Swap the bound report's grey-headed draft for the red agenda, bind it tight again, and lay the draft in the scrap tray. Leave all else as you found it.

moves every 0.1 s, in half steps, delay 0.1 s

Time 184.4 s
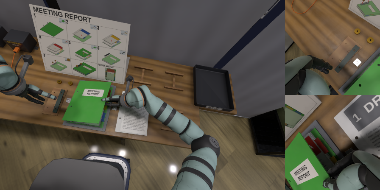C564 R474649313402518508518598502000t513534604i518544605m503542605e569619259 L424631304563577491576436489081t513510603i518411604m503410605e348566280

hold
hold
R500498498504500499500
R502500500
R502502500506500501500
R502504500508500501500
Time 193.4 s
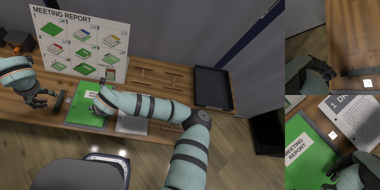C564 R465643299419558512557582492015t513526604i518553605m503553605e556603278 L423636307536590524574456551039t513486605i518437605m503432605e357570289

L499518508479414518500t500501500m500502500
L500518510476416514500t500497500i500504500
L498518511473416510500t500499500i500501500m500502500
L496518511475416506500t500497500i500502500
L496518511476416500500t500499500i500499500m500502500
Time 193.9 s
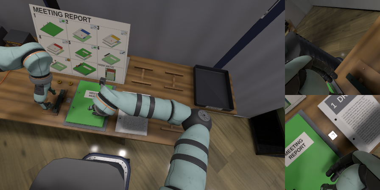C564 R465643299419558512557582492015t513526604i518553605m503553605e556603278 L422643310502599515505485599033t513484605i518440605m503437605e362582294

L496518511479414497500
L494520511485412496500
L494520511491412495500
L494518511495412495500
L495518509497412496500
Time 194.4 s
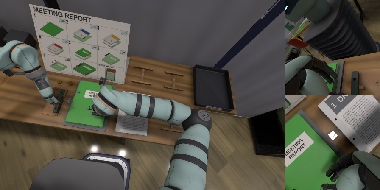C564 R465643299419558512557582492015t513526604i518553605m503553605e556603278 L420648313499600501435499576032t513483605i518439605m503438605e355592287

L495518507500416498500
L497516507502424500500
L499512504502444500500
L500506502502464500500
L502500500502482500500
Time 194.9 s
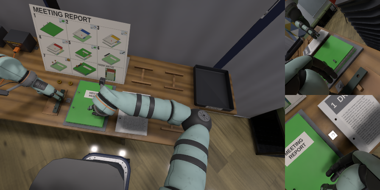C564 R465643299419558512557582492015t513526604i518553605m503553605e556603278 L419653316500600500401500516032t513483605i518439605m503438605e343597274

hold
hold
L502500498t500499500
L502504498500500500500t500495499i500503499m500502499
L501510496500498500500t500499500i500501500m500502500
